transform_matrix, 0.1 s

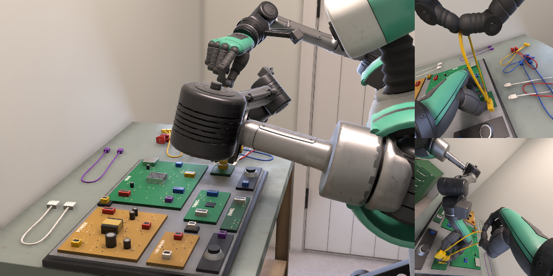R 468 -194 204, 24 42 -87, 15 87 46, 0, tips 17 41 107, 19 54 108, 6 45 63, -10 43 56, -22 42 50. L 466 -189 50, 5 -40 -92, -100 -9 -1, 8, tips 16 -28 125, 17 -58 125, 6 -45 63, -10 -43 56, -22 -42 51. Base. Camera 177 1005 514, 25 -91 -32, -97 -26 0
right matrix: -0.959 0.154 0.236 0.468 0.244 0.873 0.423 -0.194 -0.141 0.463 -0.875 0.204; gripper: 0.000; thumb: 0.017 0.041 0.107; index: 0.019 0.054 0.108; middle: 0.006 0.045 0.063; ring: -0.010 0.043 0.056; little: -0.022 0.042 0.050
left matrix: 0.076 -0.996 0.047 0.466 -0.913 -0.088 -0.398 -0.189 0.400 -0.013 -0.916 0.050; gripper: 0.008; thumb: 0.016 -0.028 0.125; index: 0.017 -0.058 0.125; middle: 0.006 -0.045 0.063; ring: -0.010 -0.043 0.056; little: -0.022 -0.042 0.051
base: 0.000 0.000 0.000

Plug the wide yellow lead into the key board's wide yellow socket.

right matrix: -0.959 0.155 0.236 0.469 0.245 0.873 0.422 -0.194 -0.141 0.462 -0.875 0.204; thumb: 0.019 0.050 0.102; index: 0.021 0.047 0.104; ring: -0.010 0.044 0.056; little: -0.021 0.041 0.051
left matrix: 0.077 -0.996 0.044 0.466 -0.915 -0.088 -0.395 -0.188 0.397 -0.009 -0.918 0.047; gripper: 0.000; thumb: 0.018 -0.052 0.116; index: 0.020 -0.036 0.116
